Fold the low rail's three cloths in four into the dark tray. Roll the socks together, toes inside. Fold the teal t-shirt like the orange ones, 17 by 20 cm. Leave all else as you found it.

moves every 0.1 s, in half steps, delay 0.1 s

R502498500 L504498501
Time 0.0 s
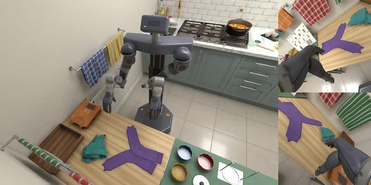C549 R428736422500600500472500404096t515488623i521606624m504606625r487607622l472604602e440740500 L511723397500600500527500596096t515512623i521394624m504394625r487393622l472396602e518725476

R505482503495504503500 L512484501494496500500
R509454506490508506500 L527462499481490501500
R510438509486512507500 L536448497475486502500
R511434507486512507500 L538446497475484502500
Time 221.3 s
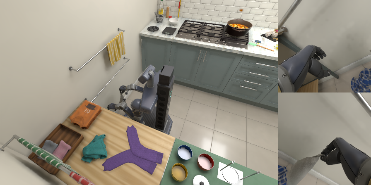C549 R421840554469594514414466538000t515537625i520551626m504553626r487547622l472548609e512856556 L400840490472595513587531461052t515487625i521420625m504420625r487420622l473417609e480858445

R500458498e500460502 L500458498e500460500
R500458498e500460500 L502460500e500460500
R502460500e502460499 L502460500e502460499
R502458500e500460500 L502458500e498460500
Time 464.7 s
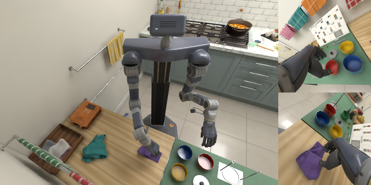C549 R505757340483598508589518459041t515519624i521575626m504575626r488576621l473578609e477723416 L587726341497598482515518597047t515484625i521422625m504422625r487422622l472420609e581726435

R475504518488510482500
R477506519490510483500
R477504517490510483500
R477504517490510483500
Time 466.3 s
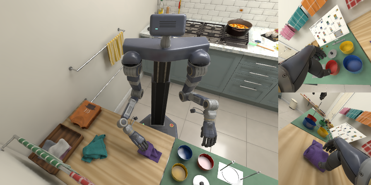C549 R491765350527593477571464440050t515514624i521579626m504579626r488579621l472581609e482725447 L587726341497598482515518597047t515484625i521422625m504422625r487422622l472420609e581726435

R495516505492506492500
R497514503
R501510502
R502508500
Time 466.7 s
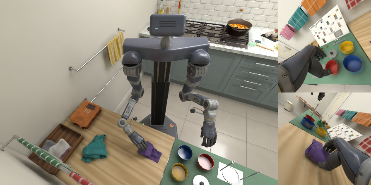C549 R490769351531591472567458439050t515514624i521579626m504579626r488579621l472581609e482725449 L587726341497598482515518597047t515484625i521422625m504422625r487422622l472420609e581726435

R502508499
R502508499
R502508500
R502508500
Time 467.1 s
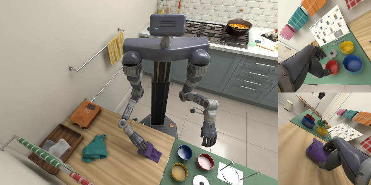C549 R490771351531591472567458439050t515514624i521579626m504579626r488579621l472581609e482725449 L587726341497598482515518597047t515484625i521422625m504422625r487422622l472420609e581726435

R502508500
R502508500
R502508500
R502508500
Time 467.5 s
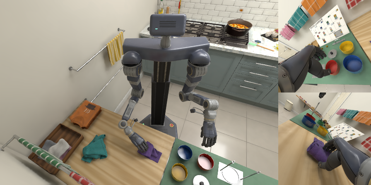C549 R491773350531591472567458439050t515514624i521579626m504579626r488579621l472581609e482725448 L587726341497598482515518597047t515484625i521422625m504422625r487422622l472420609e581726435

R502506500
R502504500
hold
hold
R502502500t500506500i500495500m500494500r500495500l500495500
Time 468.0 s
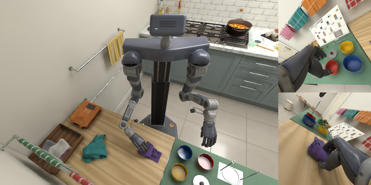C549 R491774350531591471567458439050t515514624i521579626m504579626r488579621l472581609e482725448 L587726341497598482515518597047t515484625i521422625m504422625r487422622l472420609e581726435

hold
R502502499i500494500m500494500l500495500
R502500499t500504500i500493500m500494500r500496500l500495500
R502500500t500504500i500494500m500494500r500496500l500495500
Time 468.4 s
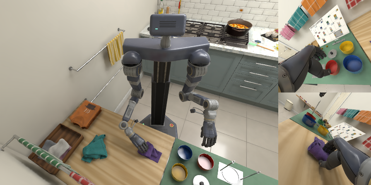C549 R492775350531591472567458439038t515520624i521573626m504573626r488575621l472576609e482725447 L587726341497598482515518597047t515484625i521422625m504422625r487422622l472420609e581726435

R502500500t500504500i500493500m500494500r500496500l500495500
R502500499t500504500i500493500m500494500r500496500l500495500
R502500499t500504500i500493499m500494499r500496500l500495500
R502500499t500505500i500492499m500494499r500496500l500495500
